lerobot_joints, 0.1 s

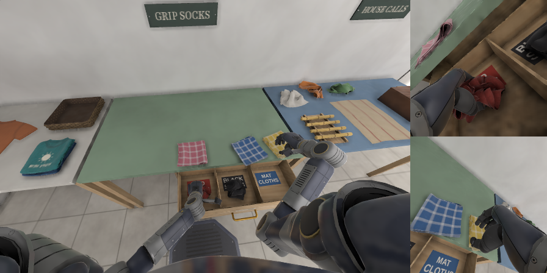R joints 44 10 3 108 30 -82 -38, 428 -414 932, 17 -1 -98, 98 -5 17, 31, tips 15 23 124, 21 70 126, 4 70 125, -13 70 122, -27 72 109. L joints -24 -7 -26 76 -42 -48 68, 341 -3 674, 4 0 -100, -100 5 -4, 18, tips 15 -24 125, 21 -57 126, 4 -57 126, -13 -51 122, -28 -51 109. Torso joints 637. Base. Camera 107 -10 1491, 61 -7 -79, -12 -99 0
{"right_j1.pos": 43.8, "right_j2.pos": 10.2, "right_j3.pos": 3.2, "right_j4.pos": 107.8, "right_j5.pos": 30.4, "right_j6.pos": -81.7, "right_j7.pos": -38.4, "right_grip.pos": 33, "right_thumb_x.pos": 15.5, "right_thumb_y.pos": 23.4, "right_thumb_z.pos": 124.1, "right_index_x.pos": 20.7, "right_index_y.pos": 69.5, "right_index_z.pos": 125.6, "right_middle_x.pos": 3.9, "right_middle_y.pos": 70.1, "right_middle_z.pos": 125.5, "right_ring_x.pos": -12.6, "right_ring_y.pos": 70.2, "right_ring_z.pos": 121.6, "right_little_x.pos": -27.4, "right_little_y.pos": 72.4, "right_little_z.pos": 109.3, "left_j1.pos": -23.6, "left_j2.pos": -6.9, "left_j3.pos": -25.7, "left_j4.pos": 76.0, "left_j5.pos": -41.9, "left_j6.pos": -48.1, "left_j7.pos": 68.4, "left_grip.pos": 19, "left_thumb_x.pos": 15.1, "left_thumb_y.pos": -24.1, "left_thumb_z.pos": 124.8, "left_index_x.pos": 21.1, "left_index_y.pos": -57.2, "left_index_z.pos": 126.1, "left_middle_x.pos": 3.6, "left_middle_y.pos": -56.8, "left_middle_z.pos": 125.6, "left_ring_x.pos": -13.1, "left_ring_y.pos": -51.4, "left_ring_z.pos": 122.3, "left_little_x.pos": -27.9, "left_little_y.pos": -51.0, "left_little_z.pos": 109.5, "t1.pos": 637.0, "forward.pos": 0.0, "left.pos": 0.0, "turn_left.pos": 0.0}

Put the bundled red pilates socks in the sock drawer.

{"right_j1.pos": 43.8, "right_j2.pos": 10.2, "right_j3.pos": 3.2, "right_j4.pos": 107.8, "right_j5.pos": 30.4, "right_j6.pos": -81.7, "right_j7.pos": -38.4, "right_grip.pos": 33, "right_thumb_x.pos": 15.5, "right_thumb_y.pos": 23.5, "right_thumb_z.pos": 124.1, "right_index_x.pos": 20.6, "right_index_y.pos": 69.5, "right_index_z.pos": 125.6, "right_middle_x.pos": 3.9, "right_middle_y.pos": 69.6, "right_middle_z.pos": 125.5, "right_ring_x.pos": -12.5, "right_ring_y.pos": 69.9, "right_ring_z.pos": 121.6, "right_little_x.pos": -27.5, "right_little_y.pos": 72.5, "right_little_z.pos": 109.4, "left_j1.pos": -23.6, "left_j2.pos": -6.9, "left_j3.pos": -25.7, "left_j4.pos": 76.0, "left_j5.pos": -41.9, "left_j6.pos": -48.1, "left_j7.pos": 68.5, "left_grip.pos": 56, "left_thumb_x.pos": 15.0, "left_thumb_y.pos": -4.8, "left_thumb_z.pos": 125.9, "left_index_x.pos": 21.6, "left_index_y.pos": -85.5, "left_index_z.pos": 128.3, "left_middle_x.pos": 3.6, "left_middle_y.pos": -84.0, "left_middle_z.pos": 128.2, "left_ring_x.pos": -14.1, "left_ring_y.pos": -82.1, "left_ring_z.pos": 125.4, "left_little_x.pos": -31.5, "left_little_y.pos": -80.3, "left_little_z.pos": 110.5, "t1.pos": 637.0, "forward.pos": 0.1, "left.pos": 0.0, "turn_left.pos": 0.0}
